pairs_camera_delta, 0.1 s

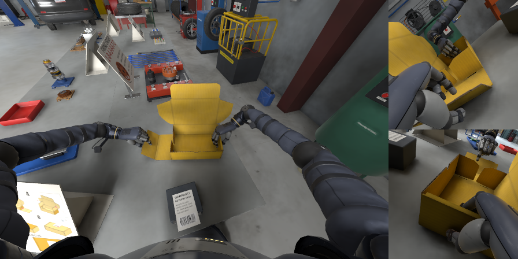R 138 85 699, -14 88 45, -98 -7 -17, 3, tips 14 42 122, 18 60 125, 3 59 124, -13 58 121, -28 63 109. L -249 80 680, 50 55 67, -86 36 35, 16, tips 15 -25 124, 15 -68 125, 6 -44 74, -10 -40 66, -21 -39 60. Base. Head 0 49. Camera 1414, 0 -66 -75

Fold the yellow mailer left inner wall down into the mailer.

R: position x=+1 y=+6 z=+7 rotation rx=-1.1 ry=+0.6 rz=+0.4 grip=-3 thumb thumb_x=+7 thumb_y=+35 thumb_z=-22 index index_x=+2 index_y=-22 index_z=-10 middle middle_x=+1 middle_y=-10 middle_z=-4 ring ring_x=+0 ring_y=-4 ring_z=-1 little little_x=+0 little_y=+0 little_z=+0 | L: position x=+1 y=-1 z=+2 rotation rx=-0.2 ry=+0.0 rz=+0.0 grip=-7 thumb thumb_x=+0 thumb_y=-4 thumb_z=+0 index index_x=+0 index_y=+4 index_z=+0 middle middle_x=+0 middle_y=+0 middle_z=-1 ring ring_x=+0 ring_y=+0 ring_z=+0 little little_x=-1 little_y=+0 little_z=-1
